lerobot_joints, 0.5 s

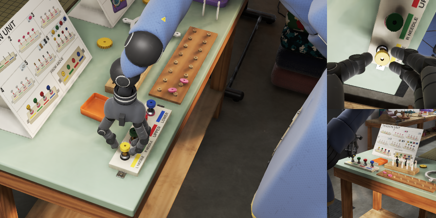R joints 128 -4 -110 110 -55 27 0, 537 239 934, 0 0 -100, -89 -45 0, 31, tips 0 -28 176, 15 26 178, -15 26 178. Torso joints 544. Base. Camera -86 1071 2071, 37 -62 -69, -82 -56 6
{"j1.pos": 127.9, "j2.pos": -4.3, "j3.pos": -110.0, "j4.pos": 110.4, "j5.pos": -55.3, "j6.pos": 27.5, "j7.pos": -0.3, "grip.pos": 20, "thumb_x.pos": 0.0, "thumb_y.pos": -27.8, "thumb_z.pos": 176.3, "index_x.pos": 15.2, "index_y.pos": 25.9, "index_z.pos": 177.6, "middle_x.pos": -15.2, "middle_y.pos": 25.7, "middle_z.pos": 177.9, "t1.pos": 543.6, "forward.pos": 0.0, "left.pos": 0.0, "turn_left.pos": 0.0}

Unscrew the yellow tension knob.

{"j1.pos": 122.7, "j2.pos": -2.9, "j3.pos": -105.1, "j4.pos": 109.7, "j5.pos": -63.2, "j6.pos": 25.1, "j7.pos": 53.3, "grip.pos": 21, "thumb_x.pos": 0.0, "thumb_y.pos": -28.1, "thumb_z.pos": 176.1, "index_x.pos": 15.2, "index_y.pos": 26.0, "index_z.pos": 177.5, "middle_x.pos": -15.2, "middle_y.pos": 25.0, "middle_z.pos": 177.9, "t1.pos": 544.1, "forward.pos": 0.1, "left.pos": -0.1, "turn_left.pos": 0.0}
